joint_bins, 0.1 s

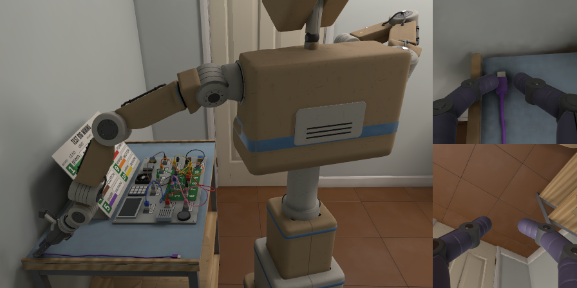R joints 112 43 -113 136 -71 -4 76, 322 -253 231, 17 4 -98, -26 97 0, 26, tips 0 -21 146, 0 21 147. L joints 24 74 -133 55 18 -31 -89, 67 853 26, 21 73 -64, 96 -28 0, 13, tips 0 16 146, 0 -14 146. Torso joints 659. Base. Camera -842 430 772, 88 -16 -45, -20 -98 -5

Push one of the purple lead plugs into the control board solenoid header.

128 128 128 128 128 128 128 52 128 128 128 128 128 128 126 126 128 125 127 128 131 36 128 128 128 128 128 128 128 128 128 128
